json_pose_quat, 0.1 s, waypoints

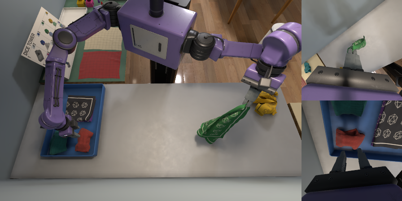R 654 -164 928, 1 6 -100, -74 -68 -5, 37. L 295 476 1252, 34 14 -93, -27 -93 -24, 2. Base. Camera 648 287 1757, -37 -20 -91, -46 89 -1
{"right": {"position": [0.654, -0.164, 0.928], "rotation": [0.030, -0.915, 0.402, 0.007], "gripper": 0.037}, "left": {"position": [0.295, 0.476, 1.252], "rotation": [0.099, -0.970, 0.154, -0.162], "gripper": 0.002}, "base": [0.000, 0.000, 0.000]}

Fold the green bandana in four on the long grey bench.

{"right": {"position": [0.654, -0.162, 0.928]}, "left": {"position": [0.316, 0.464, 1.252], "rotation": [0.099, -0.969, 0.155, -0.163]}, "base": [-0.003, 0.000, 0.018]}
